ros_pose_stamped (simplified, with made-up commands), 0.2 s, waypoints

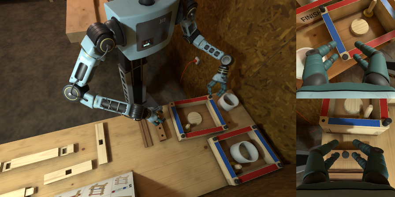R 369 -104 123, 21 62 -75, 94 -33 -1, 31, tips 18 -24 131, 19 24 131, -19 24 131, -19 -24 131. L 453 295 151, 41 -51 -76, -76 -65 2, 41, tips 19 28 131, 19 -28 131, -19 -28 131, -19 28 131. Base. Camera 571 -379 906, -39 32 -86, 58 81 4
right_pose: {position: {x: 0.3694, y: -0.1037, z: 0.1230}, orientation: {x: -0.765, y: -0.540, z: -0.285, w: 0.207}}
right_gripper: {position: 0.0314}
right_thumb: {thumb_x: 0.0184, thumb_y: -0.0238, thumb_z: 0.1314}
right_index: {index_x: 0.0186, index_y: 0.0238, index_z: 0.1311}
right_middle: {middle_x: -0.0186, middle_y: 0.0239, middle_z: 0.1311}
right_ring: {ring_x: -0.0186, ring_y: -0.0239, ring_z: 0.1313}
left_pose: {position: {x: 0.4532, y: 0.2949, z: 0.1508}, orientation: {x: 0.852, y: -0.389, z: 0.313, w: 0.156}}
left_gripper: {position: 0.0406}
left_thumb: {thumb_x: 0.0186, thumb_y: 0.0284, thumb_z: 0.1312}
left_index: {index_x: 0.0186, index_y: -0.0284, index_z: 0.1314}
left_middle: {middle_x: -0.0186, middle_y: -0.0280, middle_z: 0.1313}
left_ring: {ring_x: -0.0186, ring_y: 0.0281, ring_z: 0.1314}
base: {forward: 0.0000, left: 0.0000, turn_left: 0.000}

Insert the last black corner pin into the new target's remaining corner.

right_pose: {position: {x: 0.3694, y: -0.1032, z: 0.1076}, orientation: {x: -0.765, y: -0.540, z: -0.285, w: 0.206}}
right_gripper: {position: 0.0242}
right_thumb: {thumb_x: 0.0184, thumb_y: -0.0178, thumb_z: 0.1314}
right_index: {index_x: 0.0186, index_y: 0.0188, index_z: 0.1311}
right_middle: {middle_x: -0.0186, middle_y: 0.0189, middle_z: 0.1311}
right_ring: {ring_x: -0.0186, ring_y: -0.0179, ring_z: 0.1313}
left_pose: {position: {x: 0.4533, y: 0.2949, z: 0.1507}, orientation: {x: 0.852, y: -0.389, z: 0.313, w: 0.156}}
left_gripper: {position: 0.0403}
left_thumb: {thumb_x: 0.0186, thumb_y: 0.0282, thumb_z: 0.1312}
left_index: {index_x: 0.0186, index_y: -0.0288, index_z: 0.1313}
left_middle: {middle_x: -0.0186, middle_y: -0.0285, middle_z: 0.1311}
left_ring: {ring_x: -0.0186, ring_y: 0.0278, ring_z: 0.1314}
base: {forward: 0.0000, left: -0.0001, turn_left: 0.000}
